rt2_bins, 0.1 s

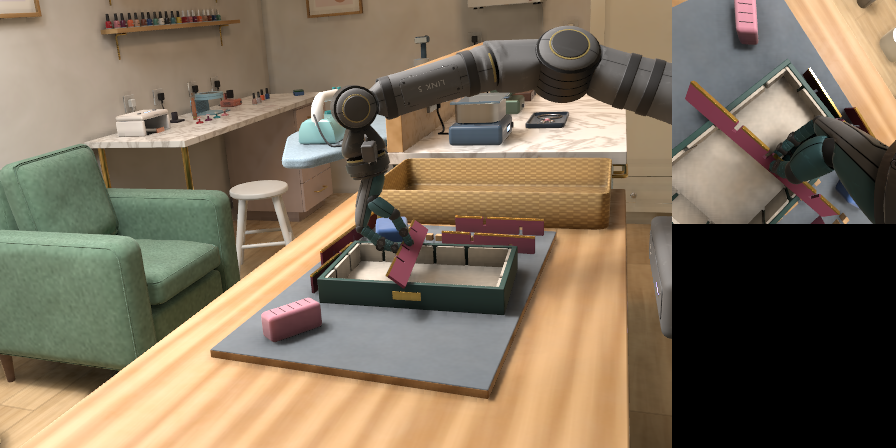R 526 107 74, -73 -4 -68, 68 3 -74, 0, tips 13 32 104, 18 44 105, 3 45 104. Base. Camera 253 1054 409, 36 -89 -29, -93 -35 -8

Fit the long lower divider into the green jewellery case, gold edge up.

0 128 128 133 128 128 128 255 128 128 128 128 128 128 128 128 128 128 128 128
